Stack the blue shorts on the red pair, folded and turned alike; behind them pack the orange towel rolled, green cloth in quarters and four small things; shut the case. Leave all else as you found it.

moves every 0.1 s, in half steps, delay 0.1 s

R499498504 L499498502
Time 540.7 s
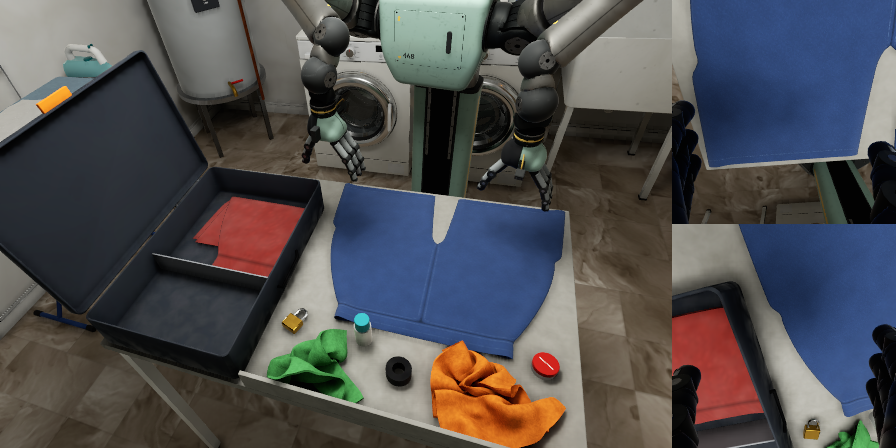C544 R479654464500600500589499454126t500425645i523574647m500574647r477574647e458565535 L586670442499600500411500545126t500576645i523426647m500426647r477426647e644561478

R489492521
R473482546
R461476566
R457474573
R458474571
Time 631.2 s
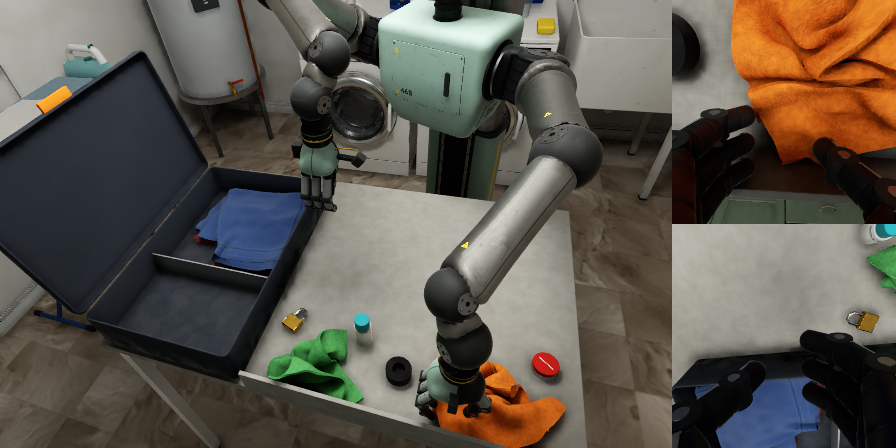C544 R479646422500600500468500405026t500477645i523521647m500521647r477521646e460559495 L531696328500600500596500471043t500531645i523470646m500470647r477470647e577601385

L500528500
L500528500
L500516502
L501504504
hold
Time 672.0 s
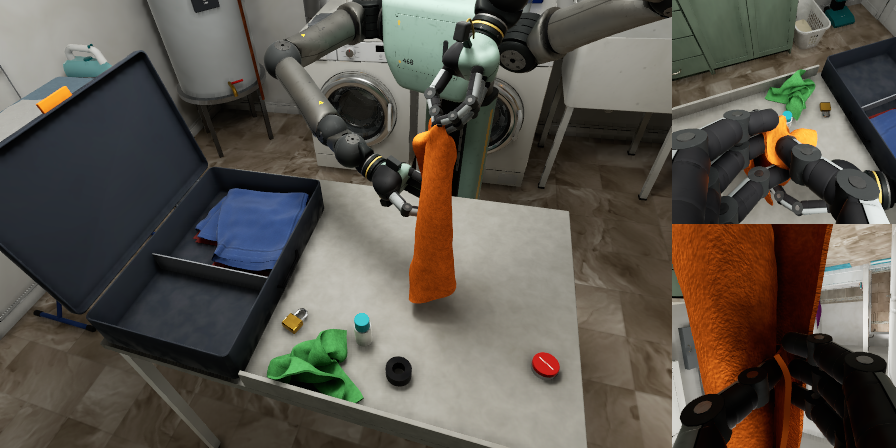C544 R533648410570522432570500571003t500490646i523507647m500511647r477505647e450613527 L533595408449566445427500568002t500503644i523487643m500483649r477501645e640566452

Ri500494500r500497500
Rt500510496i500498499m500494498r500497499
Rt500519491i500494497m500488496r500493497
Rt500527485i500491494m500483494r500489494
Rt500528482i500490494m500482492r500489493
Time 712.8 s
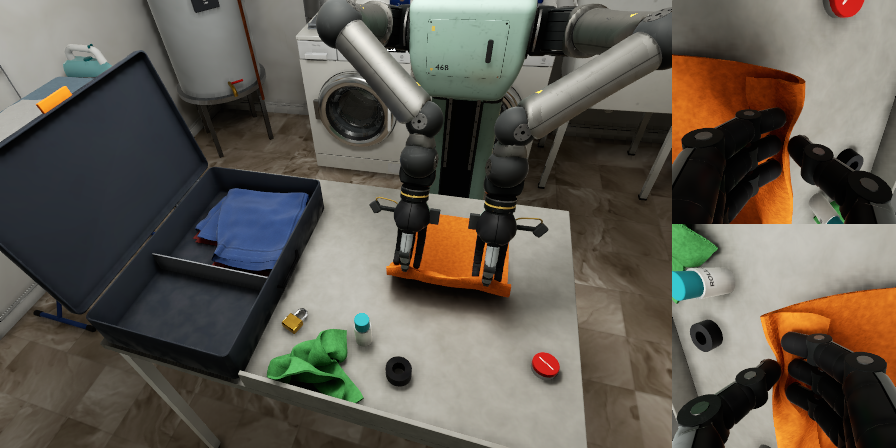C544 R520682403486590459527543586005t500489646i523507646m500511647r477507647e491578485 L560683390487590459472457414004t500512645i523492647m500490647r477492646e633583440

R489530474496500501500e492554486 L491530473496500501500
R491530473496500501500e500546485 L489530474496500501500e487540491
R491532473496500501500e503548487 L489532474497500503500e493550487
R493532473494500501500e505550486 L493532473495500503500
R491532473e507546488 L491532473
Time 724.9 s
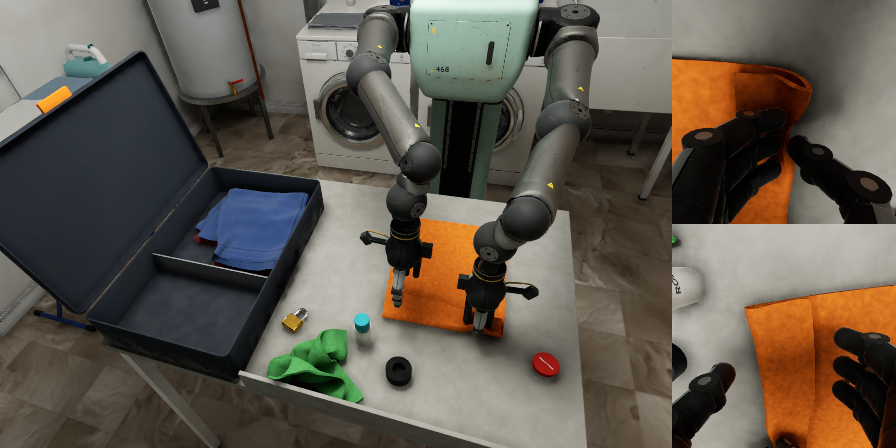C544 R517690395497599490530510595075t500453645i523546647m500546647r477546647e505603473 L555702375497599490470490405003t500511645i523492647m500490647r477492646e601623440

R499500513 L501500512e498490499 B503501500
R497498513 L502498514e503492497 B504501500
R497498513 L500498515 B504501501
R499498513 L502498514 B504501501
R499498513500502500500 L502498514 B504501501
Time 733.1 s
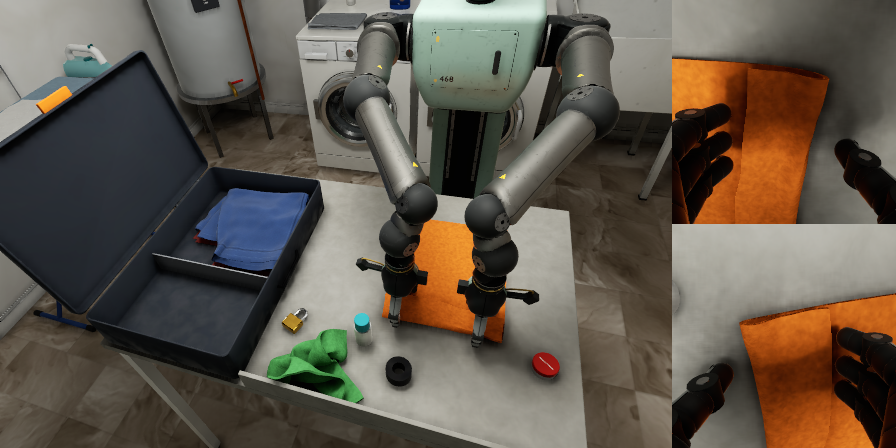C544 R515702391502600505531494595079t500451645i523548647m500547647r477547647e503609458 L555702376502600505469505405079t500549645i523452647m500452647r477452647e603608425

hold
R501498506
hold
R500502506 L503502503
R500510506 L503510503
R502516508 L501516504
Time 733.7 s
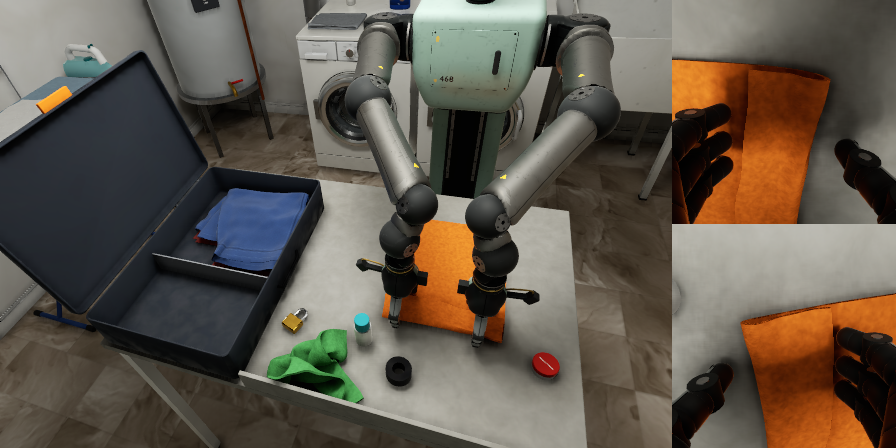C544 R515703390502600505531495595079t500451645i523548647m500547647r477547647e504609458 L555703376501600505469505405079t500549645i523452647m500452647r477452647e603608425

R502516508 L500518502
R500512508 L500512502
R500504506500500500500 L501504504
Rt500499500r500501500
L501500504502500500500
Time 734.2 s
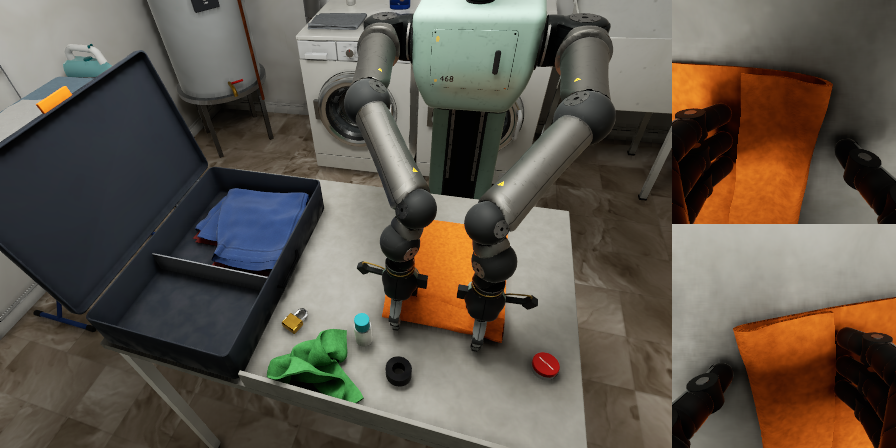C544 R516706391502600505531495595079t500451645i523548647m500548647r477547647e504611458 L555706376501600505469505405079t500549645i523452647m500452647r477452647e602611425

Lt500501500
Rm500501500
hold
R500502506t500503500i500497500m500497500r500497500 L502500508t500496500i500503500m500503500r500503500
R500502508t500507500i500493500m500493500r500493500 L502500510t500493500i500507500m500507500r500507500
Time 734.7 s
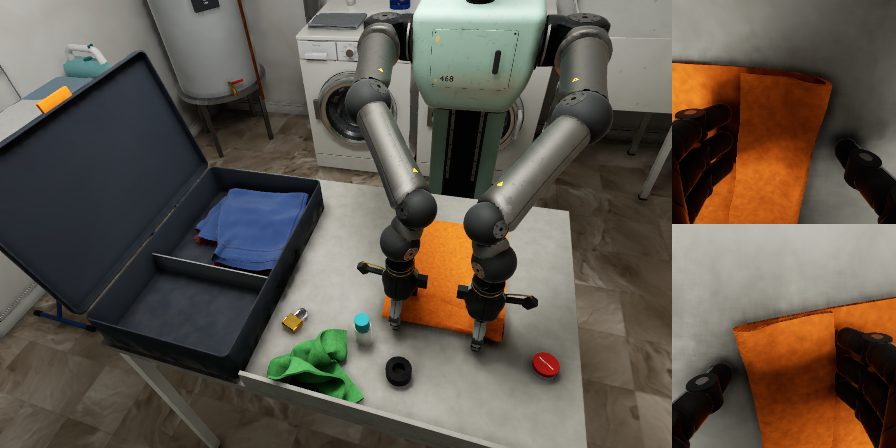C544 R516706391502600505531495595080t500451645i523548647m500548647r477548647e504611458 L555706376502600505469506405079t500549645i523452647m500452647r477452647e601611426

R503502512t500510500i500490500m500489500r500490500 L505500511t500489500i500510500m500510500r500510500
R503502514t500512500i500488500m500488500r500488500 L505500511t500489500i500511500m500511500r500512500
R502502514i500488500m500488500r500488500 L505500511t500491500i500512500m500512500r500512500
R501502512t500510500i500488500m500488500r500488500 L505500511t500490500i500512500m500512500r500512500
R501502512t500511500i500488500m500488500r500488500 L502500510t500489500i500512500m500512500r500512500
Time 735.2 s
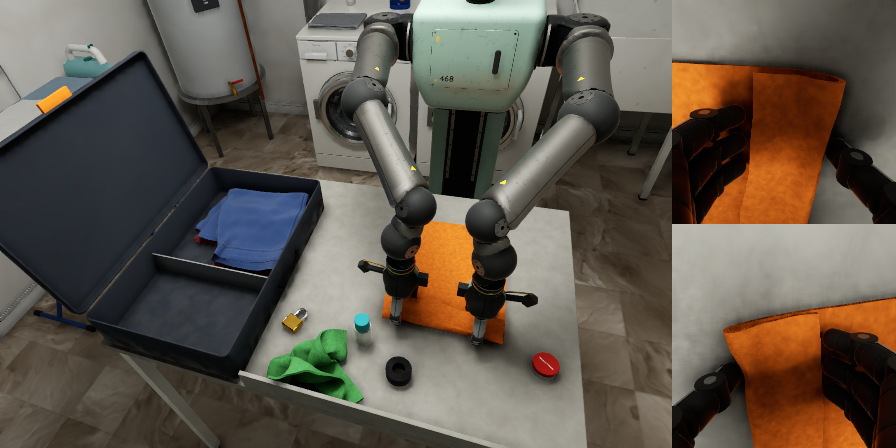C544 R516706392502600505531495595059t500459645i523536647m500536647r477536647e501610459 L556706378502600505469506405058t500540645i523464647m500464647r477464647e604610425

R503502512t500512500i500488500m500488500r500488500 L502500510t500488500i500512500m500512500r500512500
R502504510t500512500i500494500m500495500r500495500 L502500510t500488500i500506500m500506500r500505500
R501504510t500512500i500494500m500495500r500495500 L504500509t500489500i500506500m500505500r500506500
R501504510t500505499i500496499m500496499r500496499 L504500509t500490497i500506498m500506498r500506498
R501504512t500514495i500490497m500490497r500490497 L504500509t500482494i500512497m500512497r500512497
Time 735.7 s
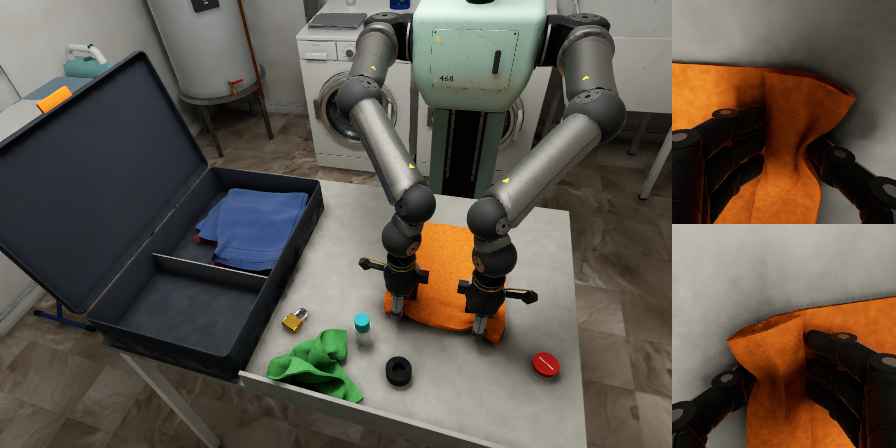C544 R517706394502600505531495595033t500473645i523523647m500524647r477523647e499610459 L556706379502600506469506405031t500526645i523478647m500478647r477477647e606610424

R501502512t500523491i500485496m500485496r500485496 L504500509t500478491i500514496m500515496r500514496
R501502510 L502498510t500485494i500510497m500511497r500510497
R502500508t500513495 L502498510t500494498i500505499m500506499r500506499
R502500510t500506498i500496499m500493499r500496500 L502498508t500498500i500502500m500505499r500502500
R501500512t500502500i500498500m500496500r500499501 L502498510t500501501i500500501m500503500r500500501
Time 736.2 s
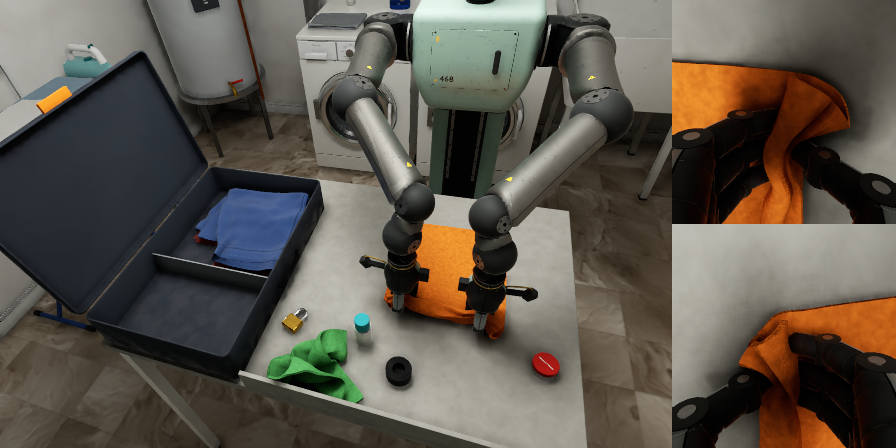C544 R517706396502600505531494595010t500487641i523511644m500514644r477511644e497609460 L557706381502600506469506405010t500514641i523489644m500486645r477488644e609609423

R501500512t500499501i500500501m500497500r500500501 L504498509t500502501i500499501r500500501
R502500510t500499501m500498500r500501501 L504498509t500502501i500499501m500502500r500500501
R502502510t500498501i500501501m500498500 L502500510t500502501i500499501m500501500r500500501
R502502510t500498501m500499500r500501501 L502500508t500502501r500499501
Rt500498501i500502501m500499501r500502501 Lt500502501
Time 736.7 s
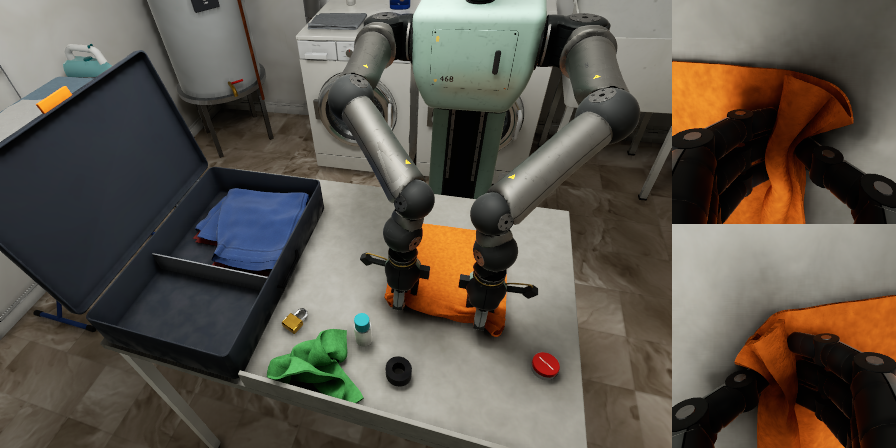C544 R517706397502600505531495595013t500483643i523511645m500514645r477512645e495609460 L558706383502600506469506405013t500518643i523487646m500486646r477487646e611609423

Rt500498501m500500501
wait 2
Rr500502501 Li500499500
R501500506t500498500i500504501m500503500r500504501 L501498504t500503501i500497501m500498501r500497501
R501498506t500492501i500512502m500511501r500513502 L501496506t500510501i500488501m500489501r500488501
R500498508t500485501i500520502m500519501r500520502 L502494508t500517501i500480501m500481501r500481501
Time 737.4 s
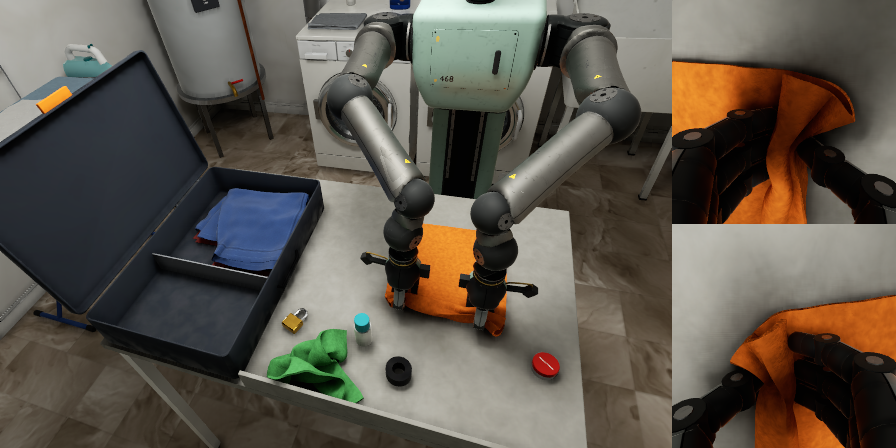C544 R518706398502600505531494595017t500479644i523512646m500514646r477512645e494609461 L558706383502600506469506405015t500519644i523487646m500486646r477487646e611609423

R502496510t500484501i500520501m500520501r500520501 L502494508t500517500i500481500m500481500r500479500
R503496512t500487500i500520500m500518500r500519500 L504494507t500513500i500485500m500485500
R502494510i500514499r500515499 L504494509t500507500
R502492510t500497499i500505499m500504499r500506499 L502494510e496486501
R502492510r500500499 L502492510
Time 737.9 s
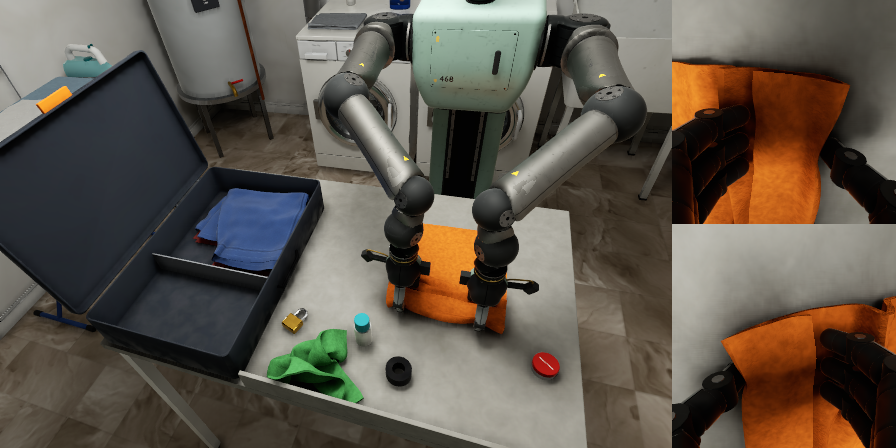C544 R518705399502600505531494595057t500463645i523538647m500537647r477537647e492608461 L558705385502600506469506405055t500537645i523465647m500465647r477465647e613608422

R501490512i500498500m500498500r500497500 L503490512
R503490514m500499500 L505490513
R503488514e500488502 L505490513
R503490514i500499500e500482502 L505490513
R504490515 L504490515
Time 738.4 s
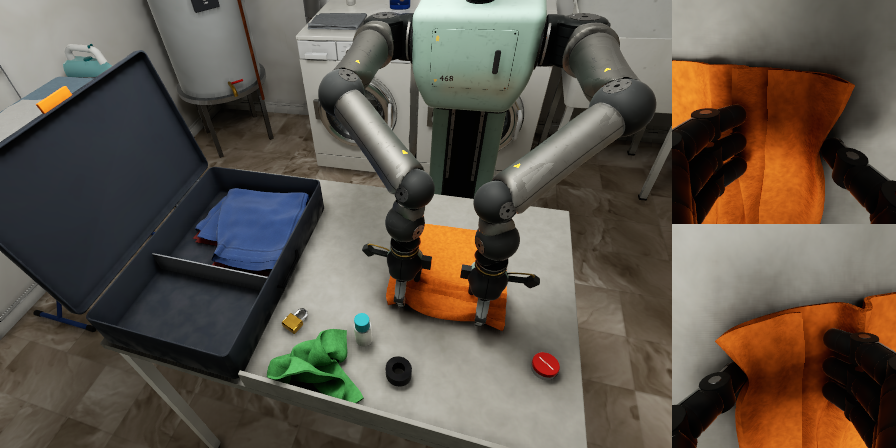C544 R519703402502600505531494595058t500462645i523538647m500537646r477537646e490605462 L559703387502600506469506405057t500538645i523463647m500463647r477463647e615604422

R504492517 L504490517e506492499
R504492517 L504490517e506490499
R504494517 L506494517
R505496519 L507496519
R504494517 L504494517
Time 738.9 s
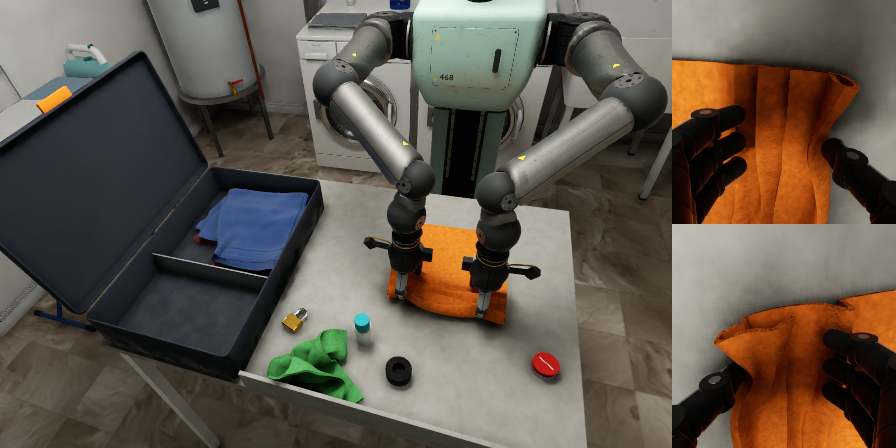C544 R520701406502600505530495595058t500462645i523537646m500537646r477537646e487602463 L560701391502600506469506405057t500538645i523463647m500463647r477463647e619603422

R504496517 L504496517
R506498517 L506498517
R506498517 L506498517
R505498519 L507498519
R504498517 L506498517
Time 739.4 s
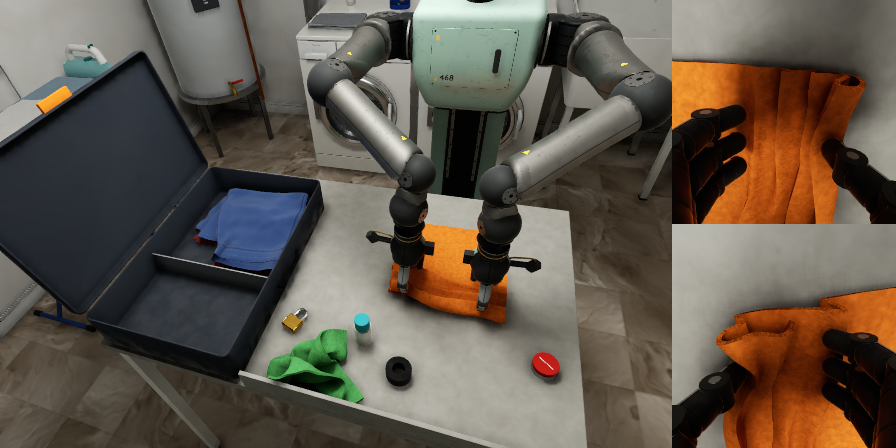C544 R522701410502600505531495595058t500462645i523537646m500537646r477537646e484601465 L562701395502600506469506405057t500538645i523463647m500463647r477463647e622602421

R504498517 L504498517e502490501
R503500514 L503500514
hold
hold
hold
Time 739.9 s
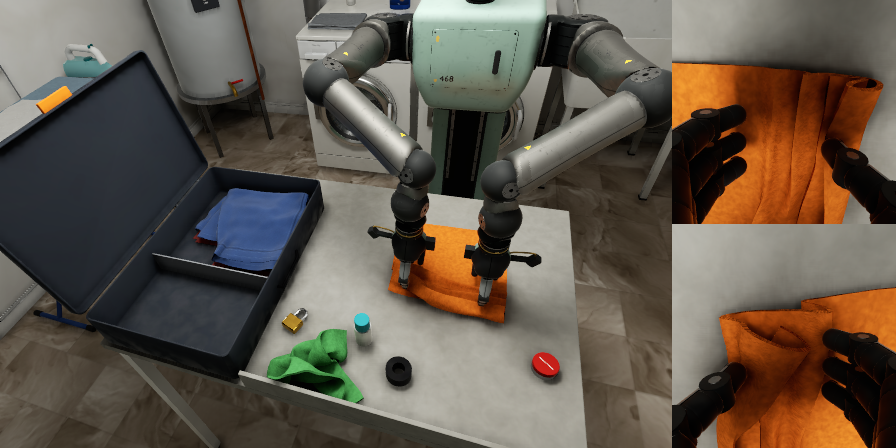C544 R522701413502600505531495595058t500462645i523537646m500537646r477537646e482601466 L563701398502600506469506405057t500538645i523463647m500463647r477463647e624600421

hold
hold
L499498502
R500496502 L499496502
hold
hold
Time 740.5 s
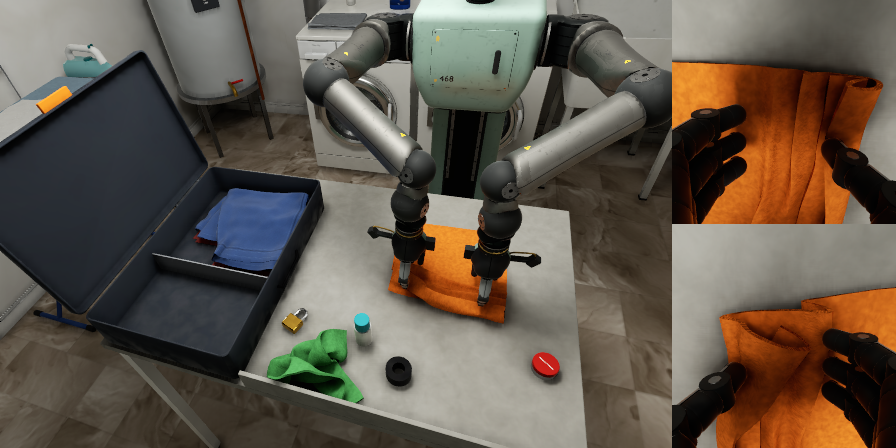C544 R522701413502600505531494595058t500462645i523537646m500537646r477537646e482601466 L562701398502600506469506405057t500538645i523463647m500463647r477463647e624600421

hold
R497472511498500500500t500503500i500497500m500497500r500497500 L505472513496500501500t500496500i500504500m500504500r500504500
R496450524496500501500t500507500i500493500m500493500r500493500e481456515 L513452528494500501500t500493500i500507500m500507500r500507500e528460505
R500460548494502501500t500510500i500490500m500490500r500490500e469458523 L523460550494500501500t500490500i500510500m500510500r500506500e537456507
R505486569494502501500t500505500i500497500m500498500r500498500e463482524 L530484569496500501500t500495500i500505500m500506500r500505500e540478504
R509500576496500501500t500516497i500492499m500492499r500492499 L534500574496500501500t500495500i500505500m500505500r500506500e546492503
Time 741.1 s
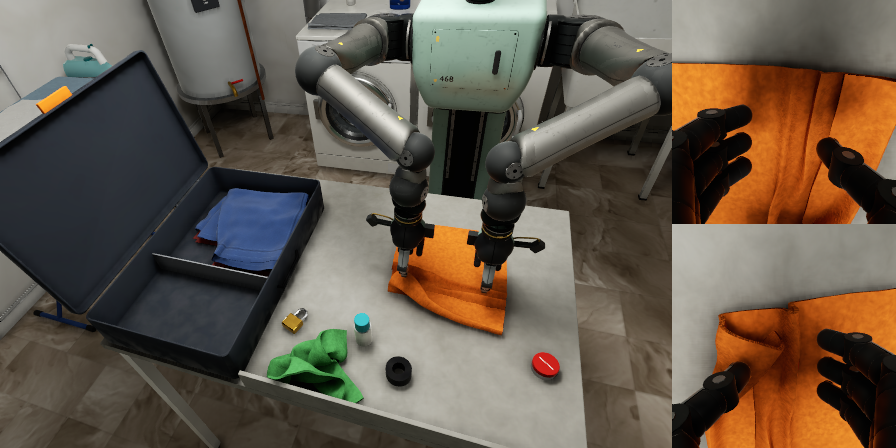C544 R522694418501600502531497595048t500467645i523532647m500532647r477531646e478594469 L565694403501600503469503405046t500533645i523469647m500469647r477468647e630594422

R511502576t500501500i500498500m500498500r500498500 L532502574496500501500t500494499i500504499m500504499r500505499
R513502575498500500500t500502500 L532502574t500498500i500502500m500502500r500502500
R514500577498500500500t500509498i500494499m500494499r500494499 L532500574498500500500t500497499i500502499m500502499r500502499
R516500578498500500500t500499501i500499500m500498500r500499500 L530500577t500500501i500500501m500500499r500501500
R518502578498500500500m500499500 L530500575498500500500t500500501i500501500m500500499
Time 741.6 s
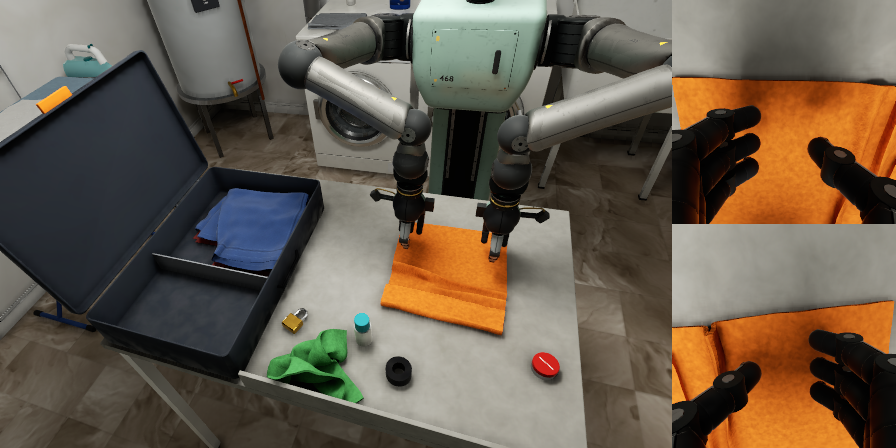C544 R525694438500600499531501595035t500474644i523527646m500527646r477527646e468594475 L574694423500600499469499405036t500528645i523474647m500474647r477473647e641593423

R518506578498500500500e491502506 L530506575498500500500t500501500i500499500m500499500
R519512576498500500500e498504500 L527514574498500500500i500500499
R519528565 L523530566
R518542555 L519542557
R510530532 L508528533
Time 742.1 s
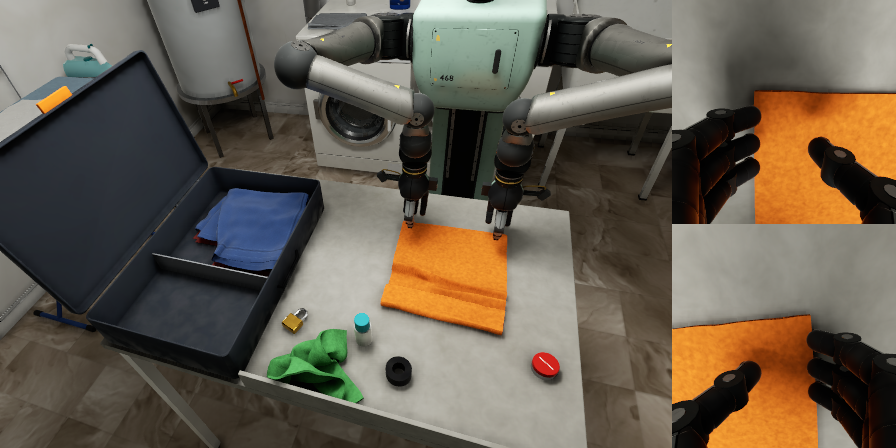C544 R530698457499600497531504595035t500473645i523526646m500525646r477526646e466596476 L581698442499600497469497405036t500528645i523474646m500474646r477474646e644595423

L501508512
R501500504 L501500504
hold
L500500502
R500508502 L500508502
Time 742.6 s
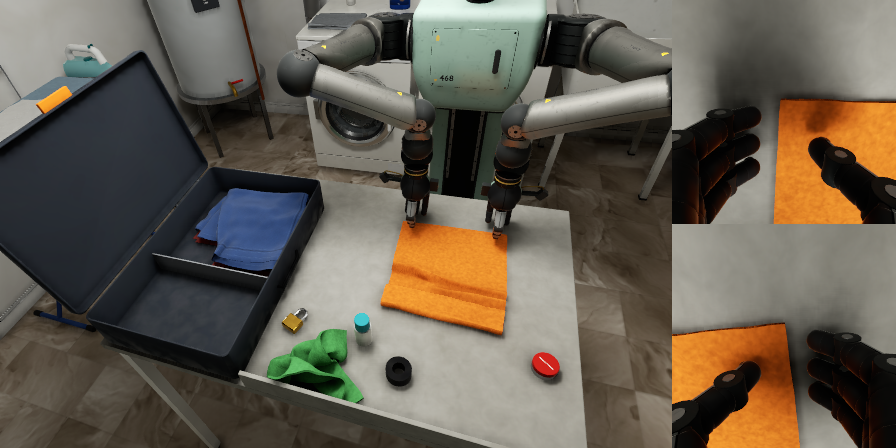C544 R531702461499600497531503595035t500473645i523526646m500526646r477526646e467599475 L582702446499600497469497405036t500528645i523474646m500474646r477474646e643599422

R500518502 L500518502e493506498
R501522504 L500522502e493510498
R499520504 L498520500
R499512504 L500512502
L500502502
